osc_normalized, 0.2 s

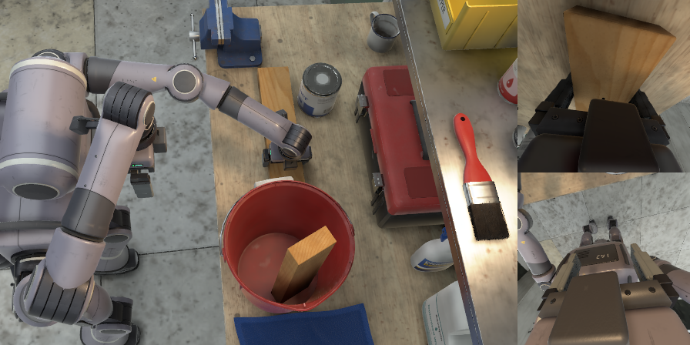R 270 -74 483, 0 0 -100, 0 -100 0, 94. L 595 134 17, -1 21 -98, -100 0 1, 93. Camera 368 -523 1449, 10 40 -91, 99 -10 7

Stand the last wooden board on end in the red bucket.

[0.000, 0.000, 0.000, 0.000, 0.000, 0.000, -1.00, 0.000, 0.039, 0.201, 0.000, 0.000, 0.000, -0.15]
